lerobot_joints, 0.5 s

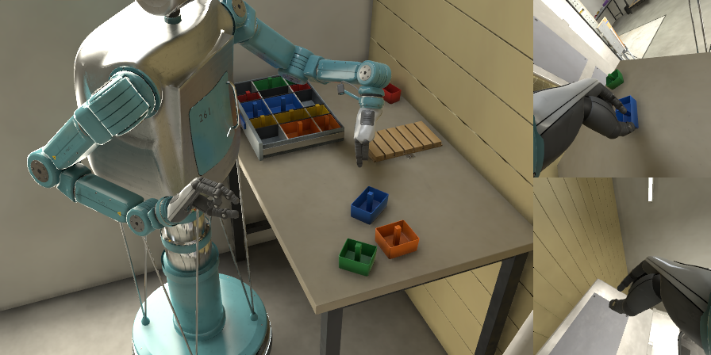R joints -48 -1 11 139 -5 35 15, 307 -268 291, 99 1 -11, 11 0 99, 11, tips 15 28 125, 15 65 126, 6 43 74. L joints 32 36 -24 99 73 -84 -48, 448 203 119, -1 0 -100, -22 98 0, 11, tips 15 -28 125, 15 -66 126, 6 -43 74. Torso joints 357. Base. Camera 755 -1087 1107, -32 71 -62, 92 39 -3
{"right_j1.pos": -47.6, "right_j2.pos": -1.2, "right_j3.pos": 11.4, "right_j4.pos": 139.4, "right_j5.pos": -4.6, "right_j6.pos": 34.7, "right_j7.pos": 15.3, "right_grip.pos": 12, "right_thumb_x.pos": 15.4, "right_thumb_y.pos": 28.1, "right_thumb_z.pos": 124.7, "right_index_x.pos": 15.3, "right_index_y.pos": 65.2, "right_index_z.pos": 125.5, "right_middle_x.pos": 6.4, "right_middle_y.pos": 43.1, "right_middle_z.pos": 74.2, "left_j1.pos": 32.1, "left_j2.pos": 36.2, "left_j3.pos": -23.8, "left_j4.pos": 99.4, "left_j5.pos": 72.6, "left_j6.pos": -84.4, "left_j7.pos": -47.6, "left_grip.pos": 12, "left_thumb_x.pos": 14.7, "left_thumb_y.pos": -28.3, "left_thumb_z.pos": 124.6, "left_index_x.pos": 15.0, "left_index_y.pos": -66.0, "left_index_z.pos": 125.8, "left_middle_x.pos": 6.2, "left_middle_y.pos": -43.0, "left_middle_z.pos": 74.1, "t1.pos": 356.8, "forward.pos": 0.0, "left.pos": 0.0, "turn_left.pos": 0.0}

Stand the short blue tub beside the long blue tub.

{"right_j1.pos": -47.7, "right_j2.pos": -1.2, "right_j3.pos": 11.3, "right_j4.pos": 139.4, "right_j5.pos": -4.6, "right_j6.pos": 34.7, "right_j7.pos": 15.3, "right_grip.pos": 12, "right_thumb_x.pos": 15.5, "right_thumb_y.pos": 27.9, "right_thumb_z.pos": 124.7, "right_index_x.pos": 15.3, "right_index_y.pos": 65.0, "right_index_z.pos": 125.5, "right_middle_x.pos": 6.4, "right_middle_y.pos": 43.4, "right_middle_z.pos": 73.5, "left_j1.pos": 49.8, "left_j2.pos": 20.6, "left_j3.pos": -36.5, "left_j4.pos": 68.8, "left_j5.pos": 74.9, "left_j6.pos": -90.9, "left_j7.pos": -76.8, "left_grip.pos": 12, "left_thumb_x.pos": 14.8, "left_thumb_y.pos": -28.4, "left_thumb_z.pos": 124.6, "left_index_x.pos": 14.9, "left_index_y.pos": -65.7, "left_index_z.pos": 125.8, "left_middle_x.pos": 6.1, "left_middle_y.pos": -43.1, "left_middle_z.pos": 74.3, "t1.pos": 356.8, "forward.pos": -0.1, "left.pos": 0.0, "turn_left.pos": 0.0}
